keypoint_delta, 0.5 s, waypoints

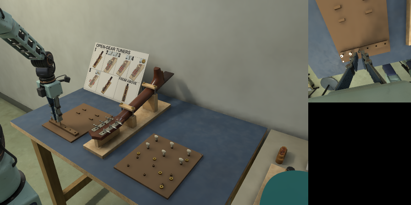R -462 608 950, 0 100 1, 81 1 -59, 14. Base. Camera 672, -1 50 87, 100 2 0

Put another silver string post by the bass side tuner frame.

R500512501500500498500500498 B500500500
